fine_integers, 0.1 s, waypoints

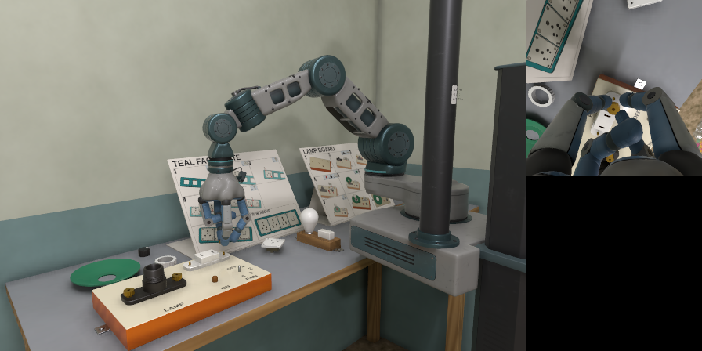R 293 459 94, 0 1 -100, -99 17 0, 15, tips 0 -18 160, 24 0 157, 0 15 158, 23 0 99. Base. Camera -506 765 374, 88 -46 -15, -47 -88 -2
29341,45908,9388,-20250,24007,99,1472,0,-1824,16025,2440,0,15748,0,1548,15817,2350,0,9864,0,0,0

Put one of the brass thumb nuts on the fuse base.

29333,45927,8026,-20172,23988,98,150,0,-1301,15846,2405,0,15747,0,629,15393,2340,0,9863,8,1,1
